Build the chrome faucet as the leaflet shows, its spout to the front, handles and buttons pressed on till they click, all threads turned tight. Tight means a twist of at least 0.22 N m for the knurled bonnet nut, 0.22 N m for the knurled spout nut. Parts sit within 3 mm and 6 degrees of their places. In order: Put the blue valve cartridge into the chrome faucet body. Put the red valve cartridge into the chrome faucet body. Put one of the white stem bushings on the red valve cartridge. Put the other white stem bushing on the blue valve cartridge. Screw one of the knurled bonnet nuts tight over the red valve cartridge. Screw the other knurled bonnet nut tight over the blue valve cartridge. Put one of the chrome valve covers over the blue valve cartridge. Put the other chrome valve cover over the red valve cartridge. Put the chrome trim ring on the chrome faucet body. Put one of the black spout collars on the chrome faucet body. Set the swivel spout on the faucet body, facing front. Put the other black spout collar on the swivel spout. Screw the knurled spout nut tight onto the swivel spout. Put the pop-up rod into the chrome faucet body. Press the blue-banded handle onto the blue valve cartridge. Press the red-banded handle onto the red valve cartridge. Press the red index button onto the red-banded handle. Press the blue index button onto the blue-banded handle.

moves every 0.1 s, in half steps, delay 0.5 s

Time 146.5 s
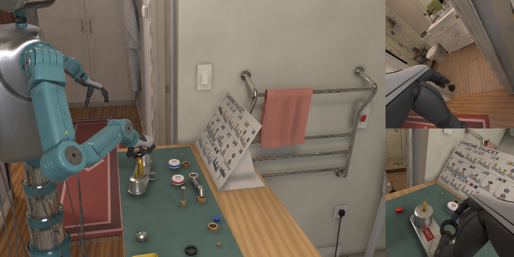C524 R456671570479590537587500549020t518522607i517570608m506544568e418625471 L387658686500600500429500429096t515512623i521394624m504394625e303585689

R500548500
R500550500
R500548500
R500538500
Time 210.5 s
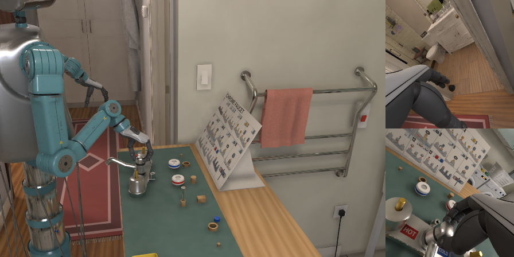C524 R456673569500600501596500472027t512525624i524567625m507567625e397647515 L387658686500600500429500429096t515512623i521394624m504394625e303585689

R501500498500516500500
R501500498500540500500t512533488e500498541
R500498500500546500500e509498543
R500498500500528500500
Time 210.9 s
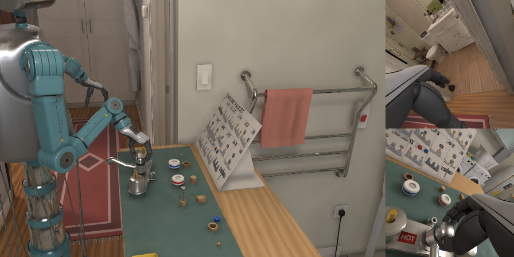C524 R456673569500600500593500462027t511526624i525567625m507568625e396647519 L387658686500600500429500429096t515512623i521394624m504394625e303585689

hold
Rt514533487i496485495
hold
Rt512525492i497488497m498488496
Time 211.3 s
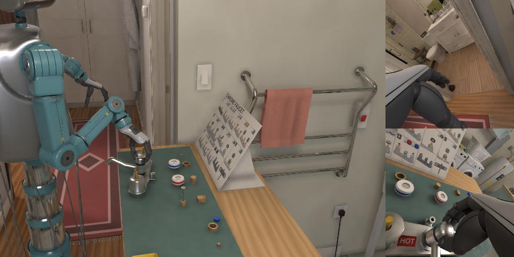C524 R456673569500600500583500445027t512526624i525567625m507568625e396646524 L387658686500600500429500429096t515512623i521394624m504394625e303585689

Rt504509498i500496499m499496499
Rt500499500i501500500m500501500
R501498498t500499500i500501500m501501500
Rt501499500i500502500m501502500
R500498500t501499500i500502500m500503500
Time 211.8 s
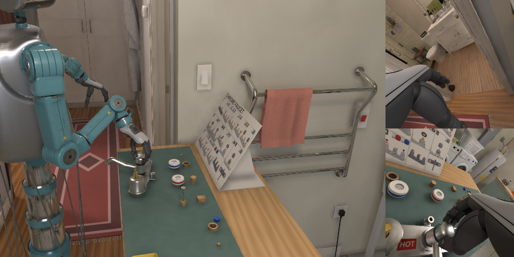C524 R456673569500600500582500442027t511526624i524567625m506568625e397646525 L387658686500600500429500429096t515512623i521394624m504394625e303585689

R501494502t501495500i500505500m500506500
R502474499t503490500i499509500m500509500
R507456494500498500500t504492500i499507500m500506500
R529462470500486500500t503496500
R554478445498474499500t502500500m499500500
